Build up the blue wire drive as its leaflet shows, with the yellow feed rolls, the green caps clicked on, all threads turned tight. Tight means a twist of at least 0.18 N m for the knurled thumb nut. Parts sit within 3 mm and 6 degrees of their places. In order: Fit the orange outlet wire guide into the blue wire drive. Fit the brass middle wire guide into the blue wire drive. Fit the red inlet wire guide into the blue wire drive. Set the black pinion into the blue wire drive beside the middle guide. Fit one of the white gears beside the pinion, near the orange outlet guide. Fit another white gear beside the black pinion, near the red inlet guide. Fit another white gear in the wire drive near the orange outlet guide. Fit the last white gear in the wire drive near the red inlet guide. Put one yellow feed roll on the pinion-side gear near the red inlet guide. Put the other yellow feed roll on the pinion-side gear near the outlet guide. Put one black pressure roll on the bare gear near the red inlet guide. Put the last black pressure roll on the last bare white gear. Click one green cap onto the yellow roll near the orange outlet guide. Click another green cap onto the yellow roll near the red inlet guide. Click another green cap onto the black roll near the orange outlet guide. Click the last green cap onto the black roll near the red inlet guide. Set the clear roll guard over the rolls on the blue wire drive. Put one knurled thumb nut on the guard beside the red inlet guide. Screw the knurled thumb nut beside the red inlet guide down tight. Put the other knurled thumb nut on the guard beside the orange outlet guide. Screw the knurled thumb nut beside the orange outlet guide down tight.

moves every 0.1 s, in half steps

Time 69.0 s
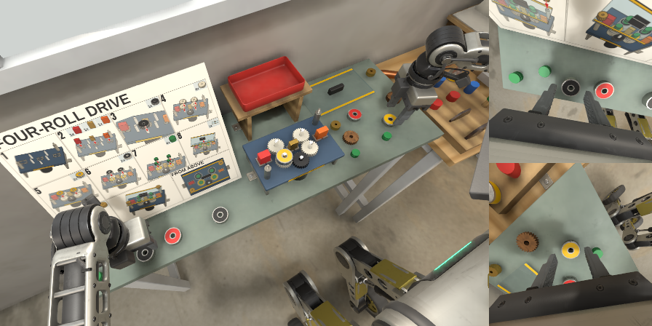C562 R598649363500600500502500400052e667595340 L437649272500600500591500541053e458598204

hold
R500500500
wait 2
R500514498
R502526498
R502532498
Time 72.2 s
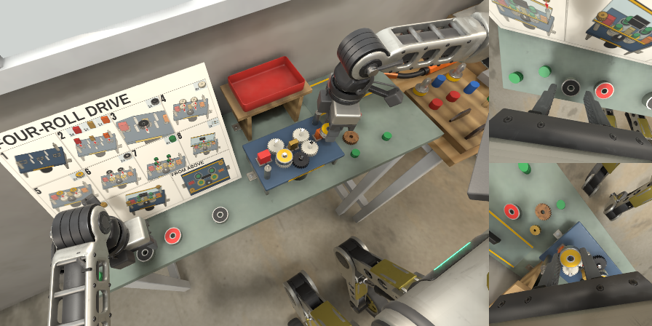C562 R543630336501600500492500400037e614581348 L437649272500600500591500541053e458598204

R448506475
R471506485
R488504495
R494502497
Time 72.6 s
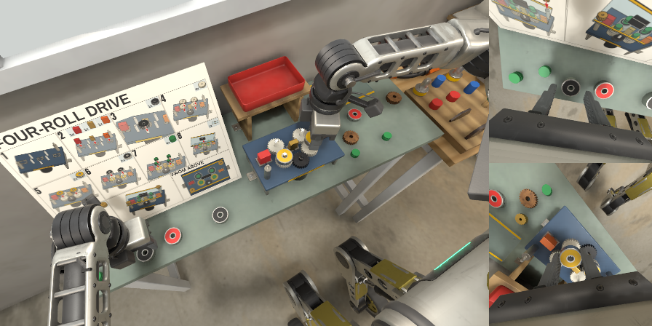C562 R535631332500600500491500400037e606581346 L437649272500600500591500541053e458598204

hold
hold
hold
hold
R502502500 L500514502
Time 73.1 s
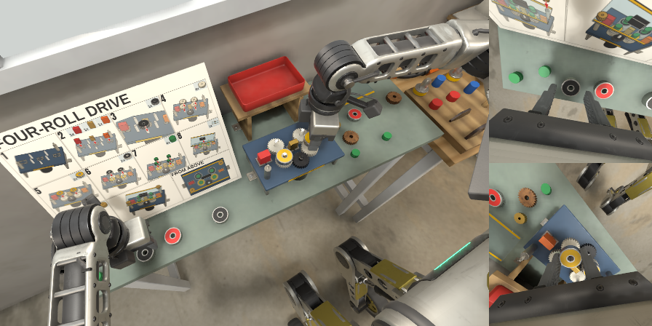C562 R535631332500600500491500400037e606581346 L437649272500600500591500541053e458598204

R502506500 L500526502
R500512502 L500532502
R500516500 L500530502
R500516500 L500520500
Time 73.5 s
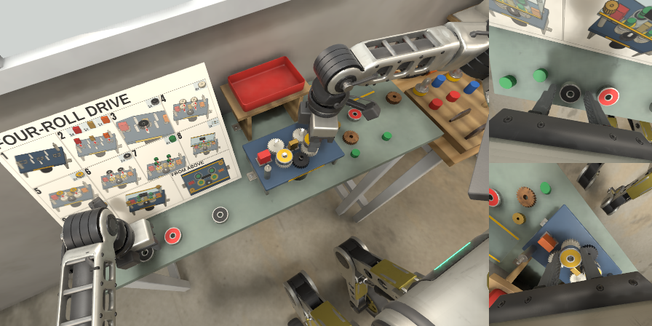C562 R535634332500600500491500400037e606582347 L437656273500600500591500541053e458599204

R500518500 L500510500500500500460
R500518500 L500502500500500500460
R500516500 L500500500500500500460
R500512500 L500500500502500500490
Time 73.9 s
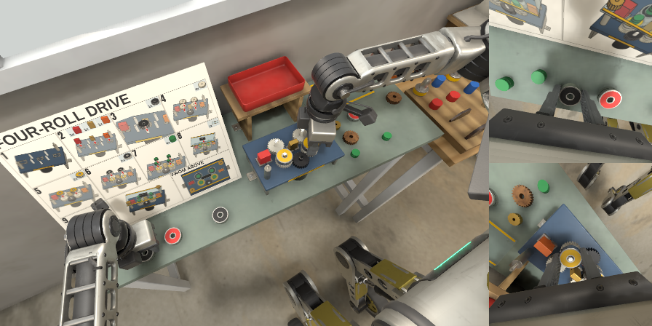C562 R535638332500600500491500400037e606584347 L437657273500600500591500541039e458600204

R500508500 L500500500502500500490
L500500500500500500490
R500502500
hold
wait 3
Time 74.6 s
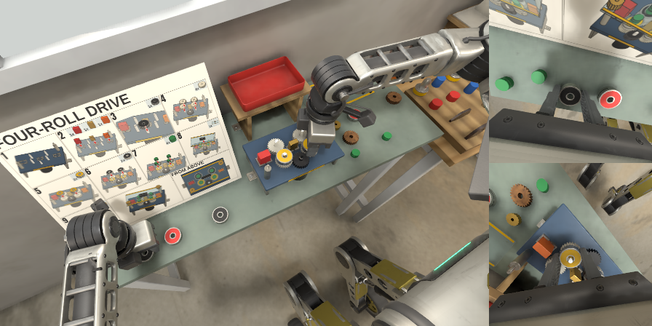C562 R535639332500600500491500400037e606584347 L437657273500600500591500541039e458600204

R500502500500500500510
hold
R500502500
hold
